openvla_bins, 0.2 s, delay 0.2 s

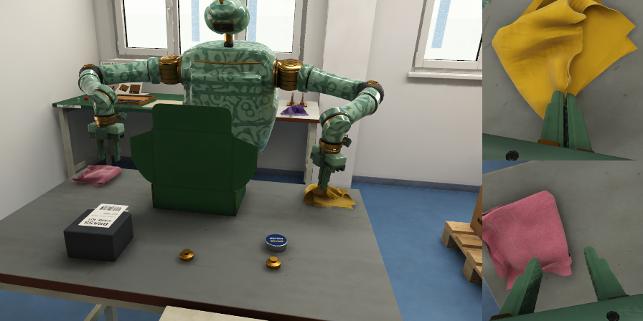R -466 -12 1256, -2 94 34, 98 8 -16, 48. L 257 78 1121, -8 90 42, 44 41 -80, 2. Base. Camera 1296, 2 -94 -34

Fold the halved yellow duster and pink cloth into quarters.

128 128 128 128 128 128 112 149 138 131 149 116 136 0 128 128 128
